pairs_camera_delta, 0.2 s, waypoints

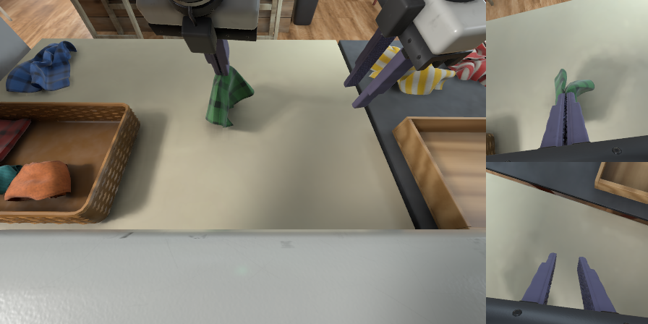R 209 -130 352, 1 31 95, 17 94 -31, 36. L -40 -179 364, 4 0 100, 99 9 -4, 2. Base. Head 0 60. Camera 1145, 0 -50 -87

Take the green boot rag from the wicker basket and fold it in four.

R: position x=+0 y=+0 z=+0 | L: position x=+0 y=+0 z=+24 rotation rx=-4.0 ry=-0.5 rz=-0.9 grip=-2 | base forward=+0 left=+0 turn_left=+0.0
